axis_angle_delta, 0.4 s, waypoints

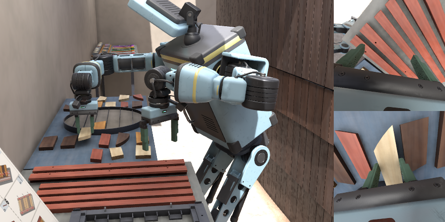R 532 -152 51, 0 0 -100, 93 -37 0, 45. L 417 333 132, 0 0 -100, 97 25 0, 110. Base. Camera 946 1463 583, -42 -86 -27, -90 45 -2

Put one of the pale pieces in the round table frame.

right position: -1.5 -6.0 1.6; rotation: 0.00 0.01 -1.00 29.9; gripper: 3.5
left position: 0.0 0.0 0.0
